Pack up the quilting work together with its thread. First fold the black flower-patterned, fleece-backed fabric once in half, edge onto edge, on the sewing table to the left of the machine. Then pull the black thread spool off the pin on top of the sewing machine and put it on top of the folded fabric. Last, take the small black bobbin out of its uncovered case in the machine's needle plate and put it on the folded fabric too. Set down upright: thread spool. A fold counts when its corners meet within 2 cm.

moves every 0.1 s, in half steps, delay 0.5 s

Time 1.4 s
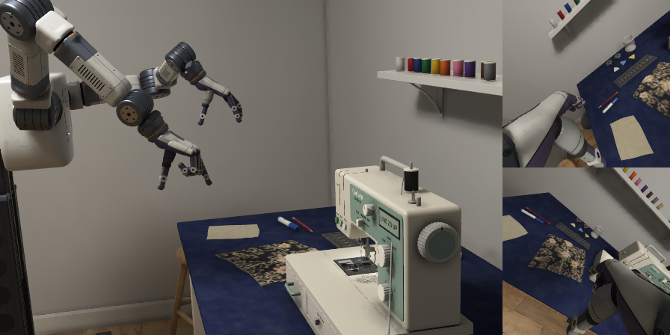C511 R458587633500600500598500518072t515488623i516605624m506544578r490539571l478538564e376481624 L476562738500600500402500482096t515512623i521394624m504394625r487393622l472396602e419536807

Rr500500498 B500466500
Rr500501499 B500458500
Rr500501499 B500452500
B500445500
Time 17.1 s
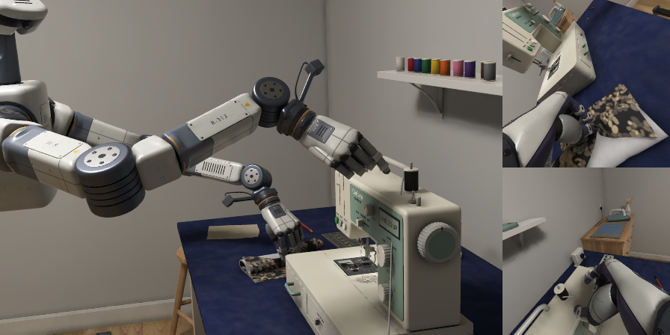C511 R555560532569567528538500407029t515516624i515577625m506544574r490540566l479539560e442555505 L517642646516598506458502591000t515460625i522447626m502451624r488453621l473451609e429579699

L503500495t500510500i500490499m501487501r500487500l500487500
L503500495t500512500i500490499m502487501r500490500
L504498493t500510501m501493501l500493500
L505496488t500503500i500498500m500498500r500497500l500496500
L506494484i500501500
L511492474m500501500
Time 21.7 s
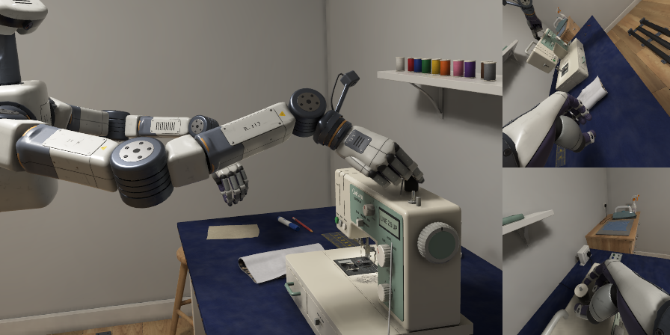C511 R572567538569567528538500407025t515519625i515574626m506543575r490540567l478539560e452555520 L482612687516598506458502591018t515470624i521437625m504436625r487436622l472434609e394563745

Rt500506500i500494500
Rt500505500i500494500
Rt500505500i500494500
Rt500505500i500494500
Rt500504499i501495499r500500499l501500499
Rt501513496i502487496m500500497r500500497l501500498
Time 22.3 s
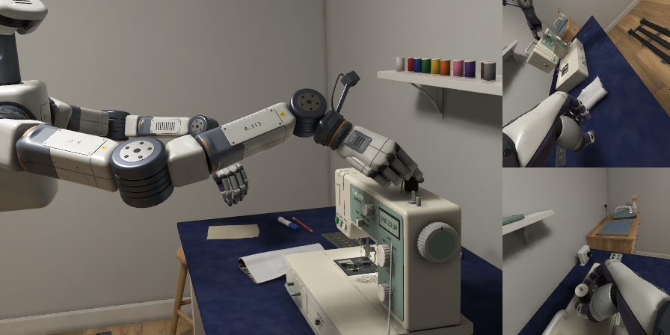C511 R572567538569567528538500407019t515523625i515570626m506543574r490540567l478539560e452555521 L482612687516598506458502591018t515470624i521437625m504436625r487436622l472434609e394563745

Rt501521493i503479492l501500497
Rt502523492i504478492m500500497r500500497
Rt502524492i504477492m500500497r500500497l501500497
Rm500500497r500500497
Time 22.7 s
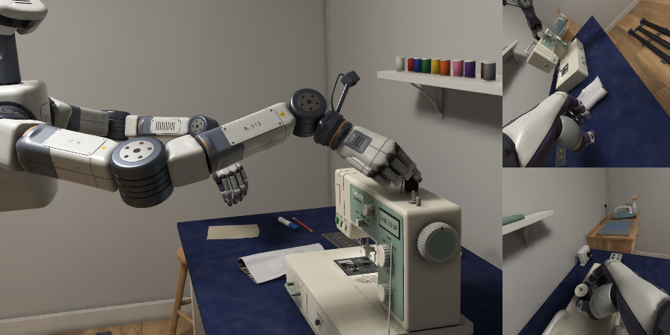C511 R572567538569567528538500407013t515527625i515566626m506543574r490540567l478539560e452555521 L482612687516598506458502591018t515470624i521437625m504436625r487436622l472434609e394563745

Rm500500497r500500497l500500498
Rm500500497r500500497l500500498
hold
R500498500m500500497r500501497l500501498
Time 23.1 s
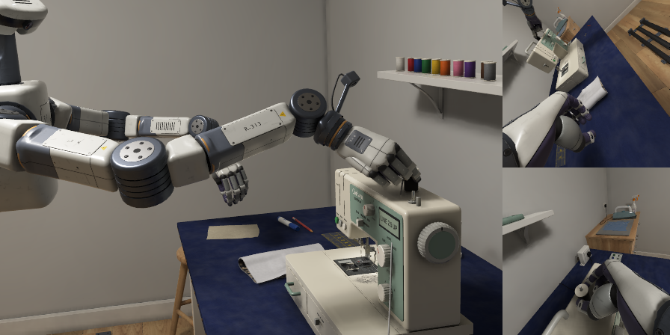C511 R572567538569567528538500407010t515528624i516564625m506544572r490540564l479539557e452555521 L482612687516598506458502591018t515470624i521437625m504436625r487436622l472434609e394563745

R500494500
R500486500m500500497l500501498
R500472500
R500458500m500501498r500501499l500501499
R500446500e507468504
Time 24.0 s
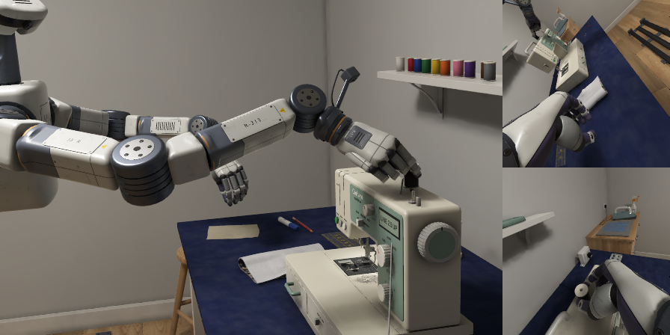C511 R572564538569567528538500407010t515528624i516564626m506544564r490541557l478541552e453554521 L482612687516598506458502591018t515470624i521437625m504436625r487436622l472434609e394563745

R500494500
hold
hold
R490500507
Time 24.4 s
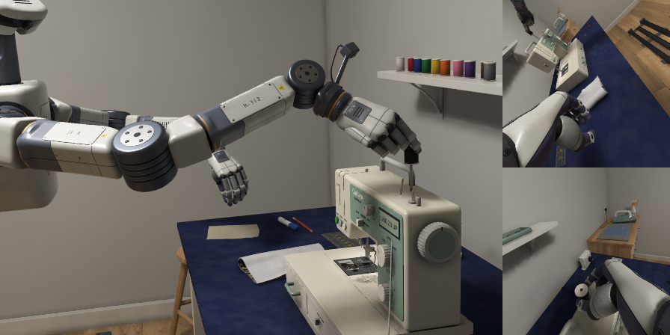C511 R572552538569567528538500407011t515528624i516564626m506545563r490542556l478541551e454548522 L482612687517598506458502591018t515470624i521437625m504436625r487436622l472434609e394563745

R478500519500498500500
R460502530
R447504542500496500500
R431504552500496500500
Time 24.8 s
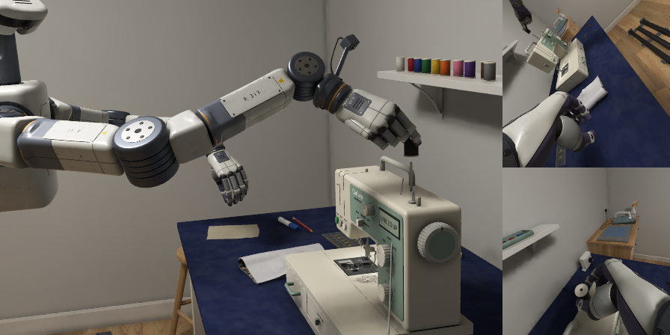C511 R572550538569567528538500407011t515528624i516564626m506545563r490542556l478541551e454547523 L482612687516598506458502591018t515470624i521437625m504436625r487436622l472434609e394563745

R420506564500494500500e478514467
R420512572501492502500e482510474
R428520576501490502500
R443528578501488502500
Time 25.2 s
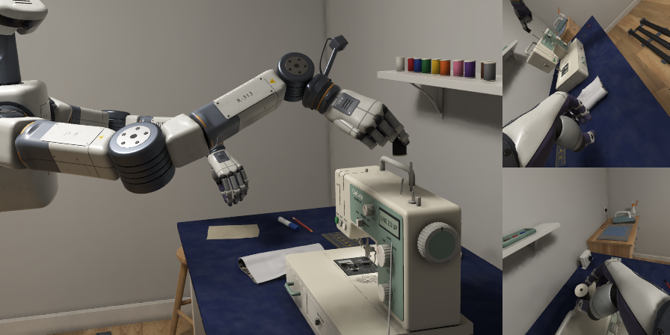C511 R566550542569567529539500408011t515528624i516564626m506545563r490542556l478541551e453549520 L482612687516598506458502591018t515470624i521437625m504436625r487436622l472434609e394563745

R454534581501486502500
R460542586500482500500
R460546588500482500500e504520513
R462544587500482500500
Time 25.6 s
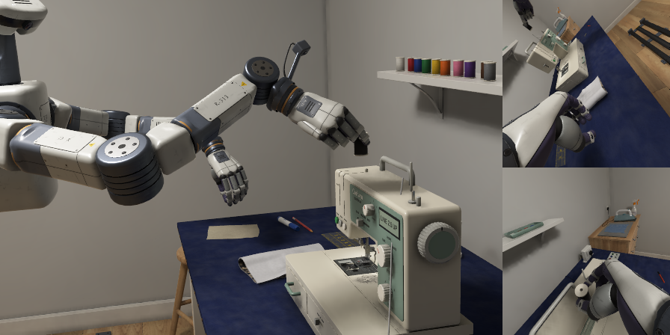C511 R549552556567567532543500410011t515528624i516564626m506545563r490542556l478541551e449552513 L482612687516598506458502591018t515470624i521437625m504436625r487436622l472434609e394563745

R463542585500482500500
R464546587501482502500
R464546589501482502500e510524530
R463546591500482500500t503524492r500501500e511522532
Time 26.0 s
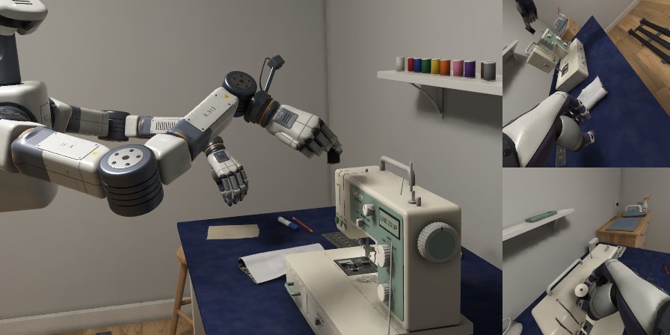C511 R539560574564567539552500415011t515528624i516564626m506545563r490542556l478541551e448557514 L482612687516598506458502591018t515470624i521437625m504436625r487436622l472434609e394563745

R461546592500482500500e512522536
R467546584500484500500
R476552579500484500500
R491562573500488500500
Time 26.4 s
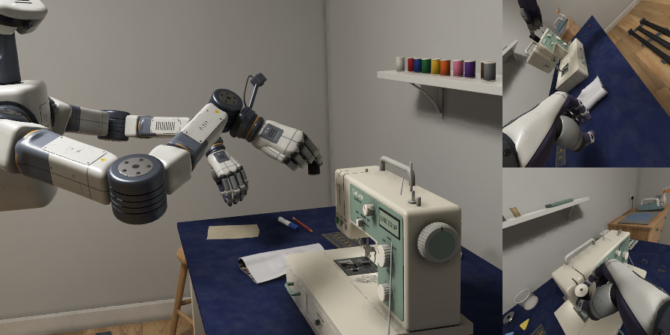C511 R531569593558567547563500422011t515528624i516564626m506545563r490542556l478541551e450562519 L482612687516598506458502591018t515470624i521437625m504436625r487436622l472434609e394563745

R503572570500492500500e505530548
R512582567500494500500e504530553
R518584564500494500500e501534556
R521584561e499534556
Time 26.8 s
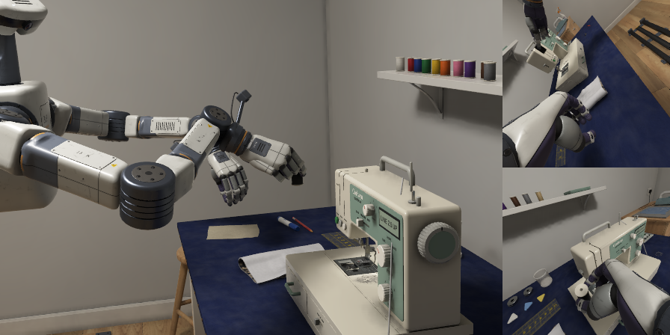C511 R524579612552567554572500431011t516528624i516564626m506545563r490543556l478541551e453567527 L482612687516598506458502591018t515470624i521437625m504436625r487436622l472434609e394563745

R520580557500498500500e497530557
R520582557500496500500e496530561
R520584559e493528566
R521582554500498500500e491526565
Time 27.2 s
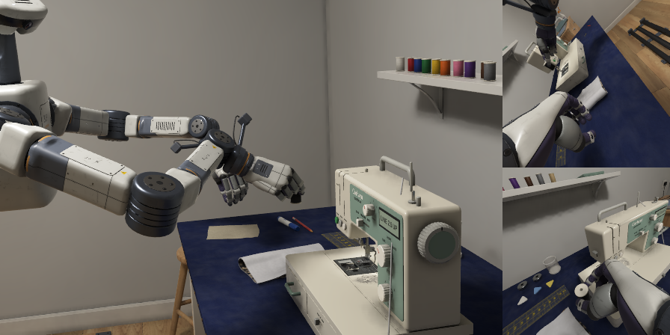C511 R524595627548567557576500435011t516528624i516564626m506545563r490543556l478541551e454574537 L482612687516598506458502591018t515470624i521437625m504436625r487436622l472434609e394563745

R519576547500498500500e490522561
R514574536500498500500e488522553
R510570528e485520550
R507562519e485518542
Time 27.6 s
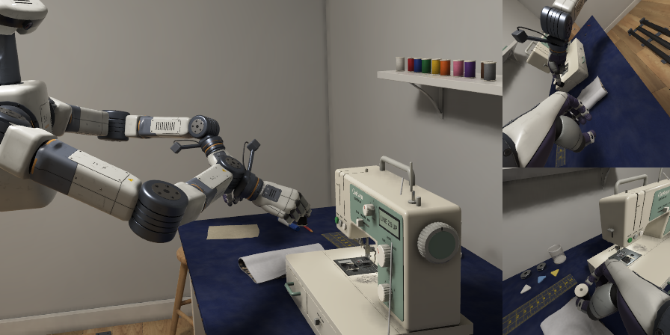C511 R529613639546567558578500438011t516528624i516564626m506545563r490543556l478541551e453581550 L482612687516598506458502591018t515470624i521437625m504436625r487436622l472434609e394563745

R506554513e486514533
R504538507
R501526502
R500516500
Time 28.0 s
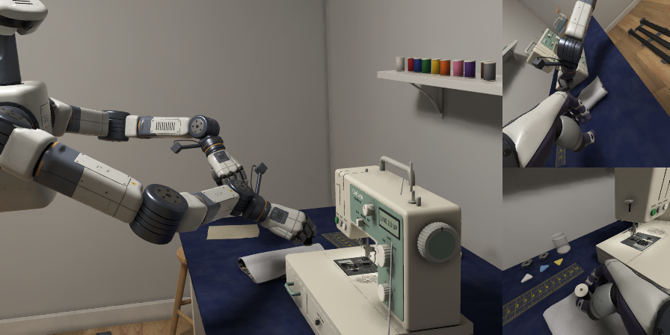C511 R532629649545567559579500439011t516528624i516564626m506545563r490543556l478541551e451586563 L482612687516598506458502591018t515470624i521437625m504436625r487436622l472434609e394563745

R501510498
hold
R500500500
hold
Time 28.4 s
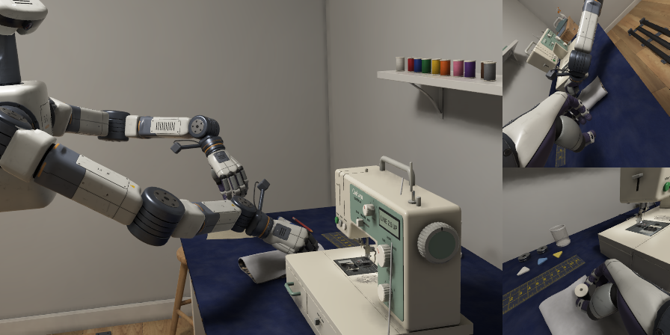C511 R533639652545567559579500439011t516528624i516564626m506545563r490543556l478541551e448589571 L482612687516598506458502591018t515470624i521437625m504436625r487436622l472434609e394563745

hold
Rt502518495i502483494
Rt501506499i501494499
Rt500499500i500501500
Rt499497500i500503500
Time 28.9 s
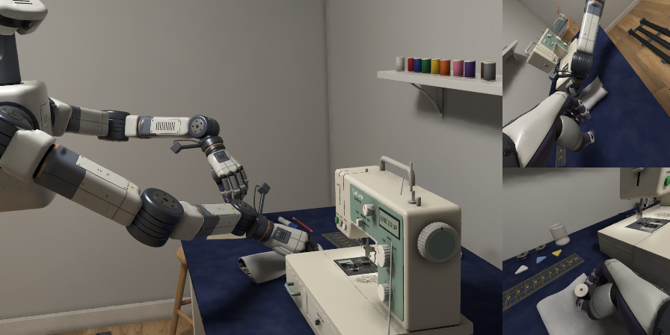C511 R533641651545567559579500439011t516528624i516564626m506545563r490543556l478541551e448590572 L482612687516598506458502591018t515470624i521437625m504436625r487436622l472434609e394563745

Rt499495500i500505500
Rt499492499i500509499m500499505r500499502l500499501
Rt499495500i500507500m500498507r500498506l501498505
Rm500499509r500499504l500499504
Rm500500506r500499503l500499503
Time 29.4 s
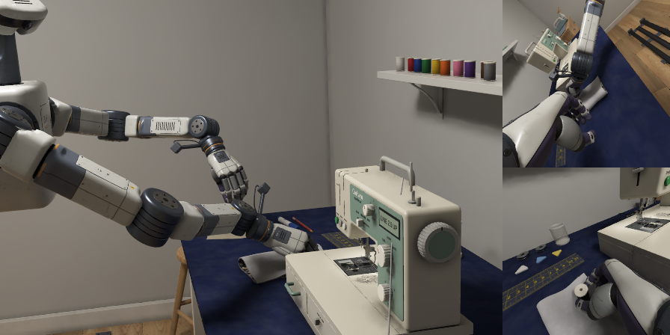C511 R533641651545567559579500439013t517527625i516565626m506545563r490543556l478541551e448590572 L482612687516598506458502591018t515470624i521437625m504436625r487436622l472434609e394563745

Ri500499500m500501504r500500502l500500502
hold
Rr500500502l501500502
Rm500500501r500500502
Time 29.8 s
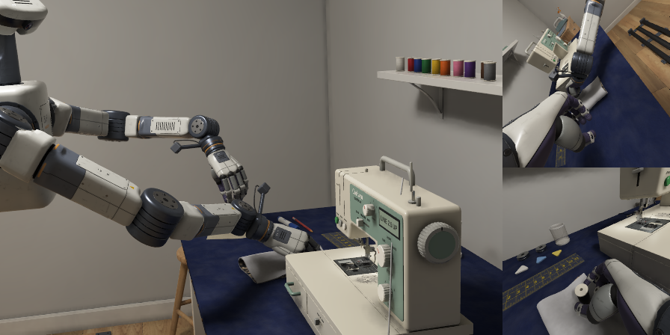C511 R533641651545567559579500439023t515520624i516573625m506543567r490542558l478540553e448590572 L482612687516598506458502591018t515470624i521437625m504436625r487436622l472434609e394563745

Rr500500502l501500502
R496496495r500500502
R491490490
R484480480r500499501l500500501
R479470470r500499501
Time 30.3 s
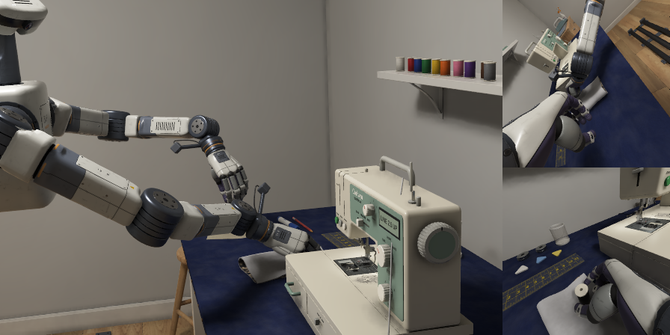C511 R533641651545567559579500439024t515520625i516573626m506544574r490541563l478539557e448590572 L482612687516598506458502591018t515470624i521437625m504436625r487436622l472434609e394563745

R474458466498504501500
R471446464497508503500e509486450
R472434458497514505500e512478453
R473428447495520505500t500507500i500493500e511478457
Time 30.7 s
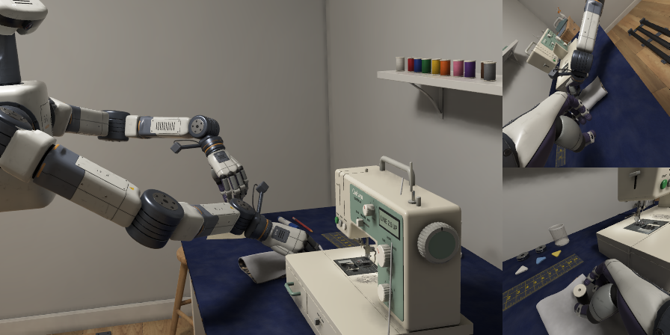C511 R532640650545567559579500439024t515520625i516573626m506544574r490541565l479539559e448590570 L482612687516598506458502591018t515470624i521437625m504436625r487436622l472434609e394563745

R479438431493526506500t500513500i500487500e508484460
R488454420495530505500t500513500i500487500e504488463
R498468409495536505500t500507499i500495499e501492466
R502478404495538505500t501511496i502488496m500500499r500500499l500500499e498494469
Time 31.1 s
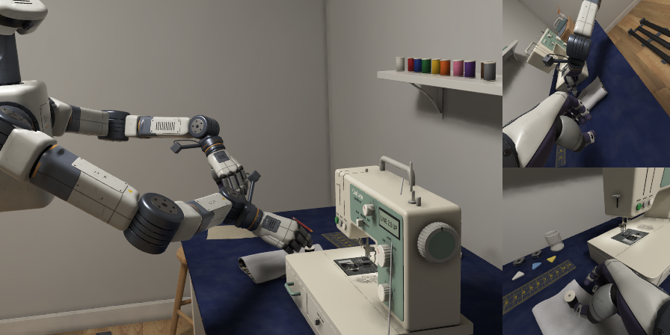C511 R527630642547568556576500435024t515520625i516573626m506544574r490540566l479539560e449590559 L482612687516598506458502591018t515470624i521437625m504436625r487436622l472434609e394563745

R503482399498540507500t500504500i500497500m499500500r500501500l501500500e498494469
R504484401498540507500t501510497i502488497m500500499r500500499l500500499e498494469
R512486409497536505500t502521491i504479490m500500497r500500497l500500497e500492477
R521492419497532505500t499498501i499503501m500500501r500500501l500500501e499492482
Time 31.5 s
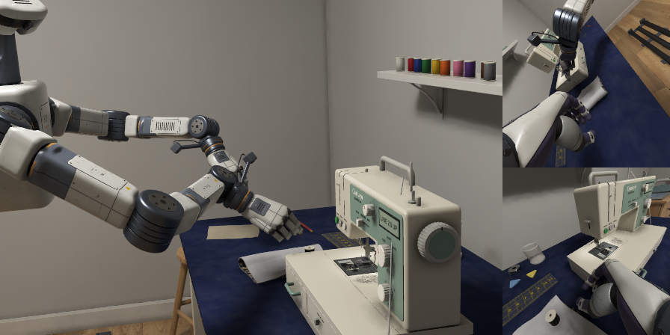C511 R523618627554572544562501422006t515532625i516561626m506544574r490540566l479539560e451586550 L482612687516598506458502591018t515470624i521437625m504436625r487436622l472434609e394563745

R536502434500524506500t499497501i499502501m500500499r500500499l501500499e502490491
R546510450502518506500t500497501i500503501m500500498r500501498l501500499
R552514463501512504500t500497501i499504501m500500501r500500501l500500501
R552516471503508503500
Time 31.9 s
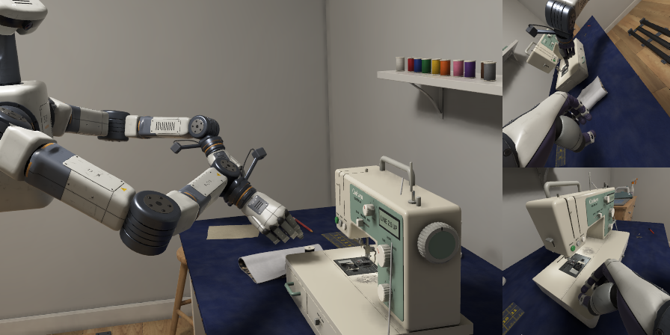C511 R524614605561575526538501407000t516540623i517552624m506544574r490540565l479539559e450585543 L482612687516598506458502591018t515470624i521437625m504436625r487436622l472434609e394563745

R541512476503506503500m500500502r500500502
R527508484502504501500m500500501r500500501
R511502495501502502500
R504500499
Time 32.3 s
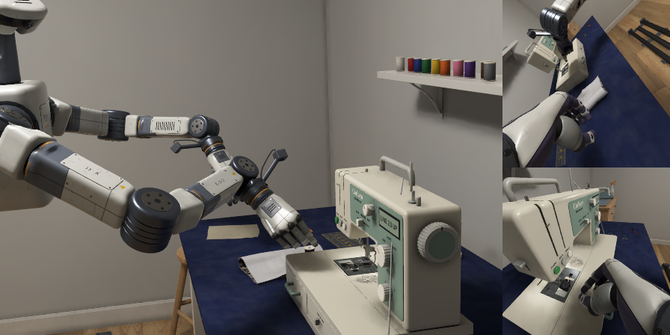C511 R532615592561578516522502403000t515538623i517554624m506544572r490541563l479539557e450583541 L482612687517598506458502591018t515470624i521437625m504436625r487436622l472434609e394563745

hold
hold
R509506502
R519512503
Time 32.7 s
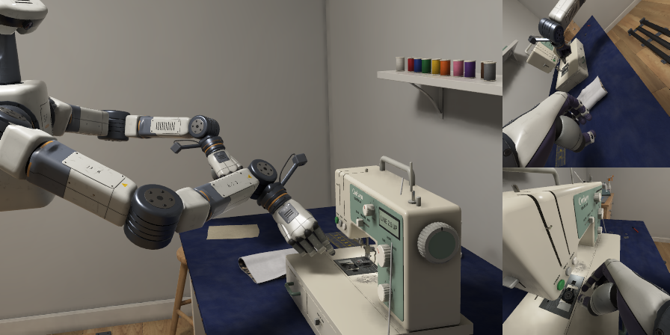C511 R539618587560579515518505402000t515536624i516558625m506544574r490540566l478539560e452582543 L482612687516598506458502591018t515470624i521437625m504436625r487436622l472434609e394563745

R530516504
R537520506
R533520505
R524514504
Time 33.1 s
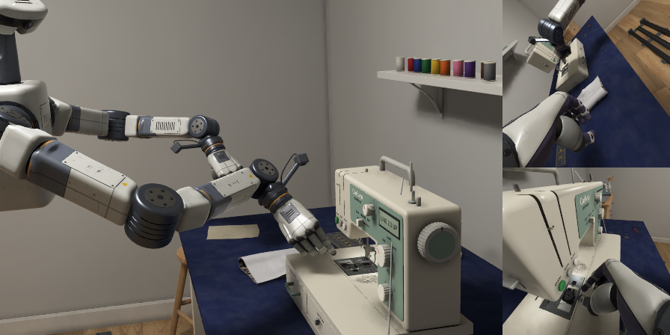C511 R540618587559579515518505402000t515536624i516558625m506544574r490540566l478539560e452582544 L482612687516598506458502591018t515470624i521437625m504436625r487436622l472434609e394563745

R513506501
hold
Rt500501500
hold
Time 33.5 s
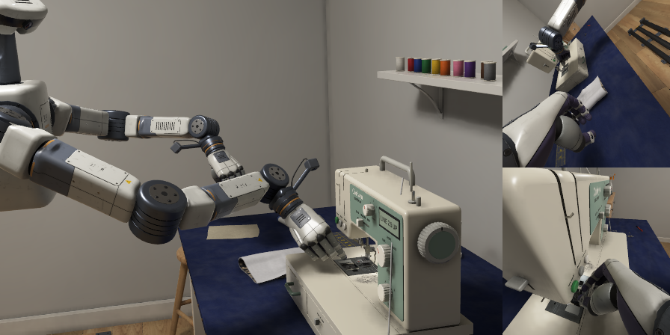C511 R546622588559579515518505402000t515536624i516558625m506544574r490540566l478539560e453581549 L482612687516598506458502591018t515470624i521437625m504436625r487436622l472434609e394563745

hold
Rt501505498i501495498m500500499r500500499l500500499
Rt501500500i500501500m500500499r499500500l501500500
Rt501506498i501495498r500500499l501500499
Rt501512496i502489496m500500497r500500497l500500497
Rt502521491i504480491l500500497
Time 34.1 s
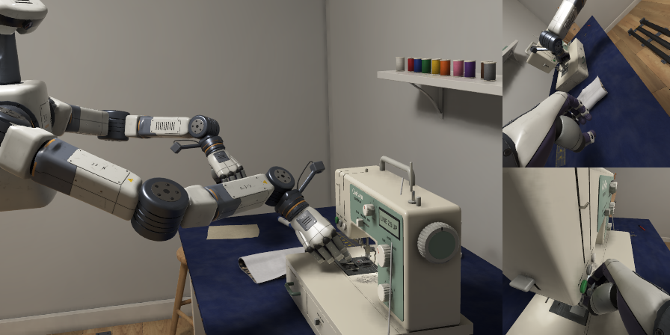C511 R549623589560579515518505402000t515538624i516557625m506544574r490540566l478539560e454581552 L482612687516598506458502591018t515470624i521437625m504436625r487436622l472434609e394563745

Rt502516493i503484493m500500497r500500497l501500497
Rt499494502i499507502m500500503r500500503l500500503
Rt500497501i500504501m500500502r500500502l500500502
Rm500500499r500501500l500501500
Rt499496501i499502501m500500501r500500501l500500501
hold
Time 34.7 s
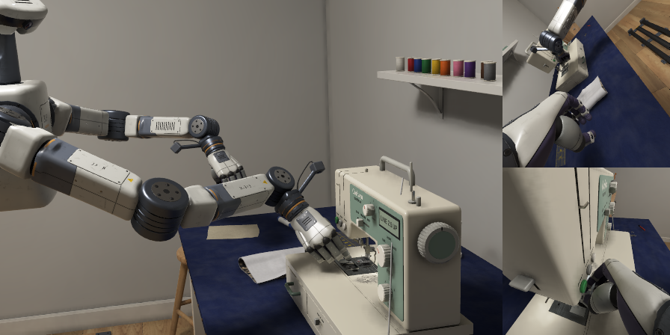C511 R549623589560579515518505402000t516543622i517552623m506544571r490540563l479539557e453581552 L482612687516598506458502591018t515470624i521437625m504436625r487436622l472434609e394563745

hold
Rt500499500
hold
hold
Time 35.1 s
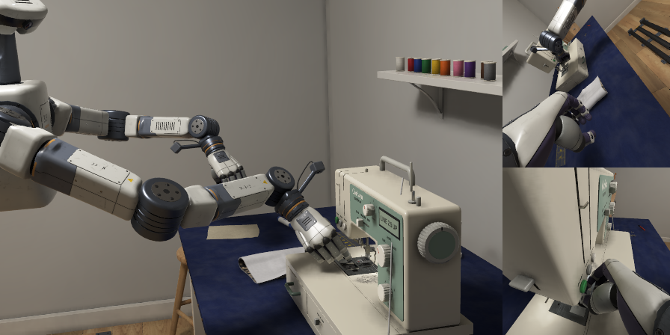C511 R549623589560579515518505402000t516540623i517556625m506544572r490540564l479540558e453581552 L482612687516598506458502591018t515470624i521437625m504436625r487436622l472434609e394563745

hold
R501500502
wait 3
R502504499
R504508499t500501500
R506512500
